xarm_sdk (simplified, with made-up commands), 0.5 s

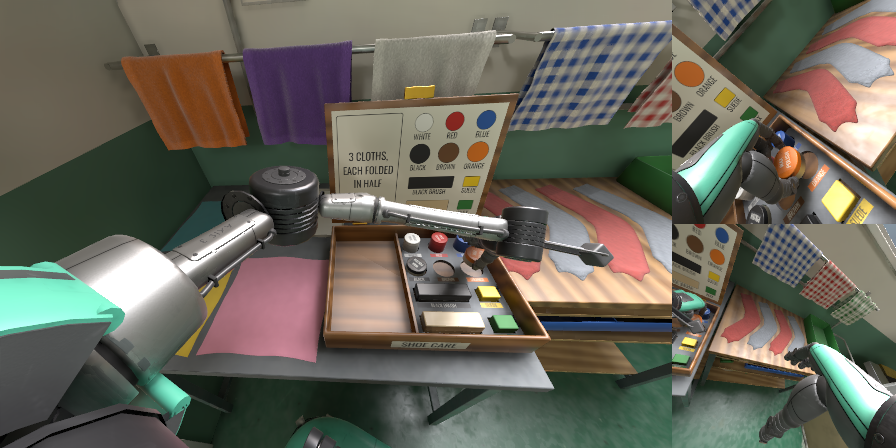R 404 -377 339, 0 0 -100, 100 0 0, 96, tips 15 -12 123, 21 106 124, 4 106 125, -13 107 122, -28 104 102. L 562 -87 77, 11 4 -99, -99 -5 -11, 26, tips 15 -19 124, 15 -75 125, 6 -45 62, -10 -43 56, -22 -42 51. Base. Head 26 35. Camera 138 38 492, 65 36 -67, 43 -90 -6
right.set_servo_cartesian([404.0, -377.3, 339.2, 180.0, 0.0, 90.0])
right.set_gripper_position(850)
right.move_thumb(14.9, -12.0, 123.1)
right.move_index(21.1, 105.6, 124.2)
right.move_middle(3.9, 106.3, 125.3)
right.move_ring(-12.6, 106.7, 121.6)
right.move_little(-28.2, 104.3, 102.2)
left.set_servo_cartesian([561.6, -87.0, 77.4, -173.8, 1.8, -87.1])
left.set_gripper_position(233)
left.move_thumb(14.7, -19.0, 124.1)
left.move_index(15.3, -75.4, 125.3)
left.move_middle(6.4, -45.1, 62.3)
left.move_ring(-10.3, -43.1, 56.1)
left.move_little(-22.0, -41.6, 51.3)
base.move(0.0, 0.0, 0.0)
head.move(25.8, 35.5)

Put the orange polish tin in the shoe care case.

right.set_servo_cartesian([404.1, -377.3, 339.0, 180.0, 0.0, 90.0])
left.set_servo_cartesian([570.3, -94.0, 52.3, -173.9, 1.8, -87.2])
left.set_gripper_position(100)
left.move_thumb(16.1, -39.3, 119.2)
left.move_index(17.6, -54.8, 120.5)
left.move_middle(6.4, -44.3, 62.8)
left.move_ring(-10.7, -42.6, 55.5)
left.move_little(-21.3, -40.7, 52.0)
base.move(-0.1, 0.0, 0.0)
